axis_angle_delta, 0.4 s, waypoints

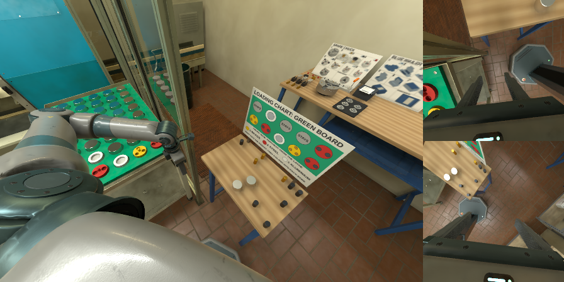R 333 -359 484, 0 0 -100, 0 -100 0, 128. L 399 330 113, 4 -2 -100, -54 -84 0, 64. Base. Head 25 50. Camera 124 33 763, 58 27 -77, 42 -91 0

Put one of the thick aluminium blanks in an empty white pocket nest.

right position: 0.0 -0.1 0.0
left position: 4.3 -16.6 0.0; rotation: 0.08 0.11 -0.99 11.7
base: 0.0 0.0 0.0
